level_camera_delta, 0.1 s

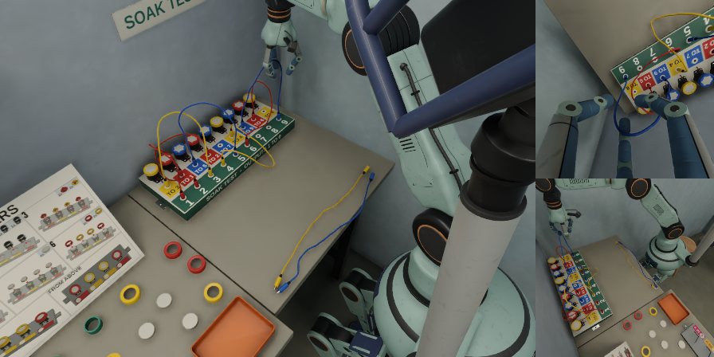R 19 561 892, 0 100 1, -98 0 17, 36, tips 0 -26 147, 21 12 147, -23 13 147. Base. Camera 781, -2 76 65, 100 3 0

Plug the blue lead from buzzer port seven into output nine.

R500494499500500500499t500500500i500500500m500500500 B500500500
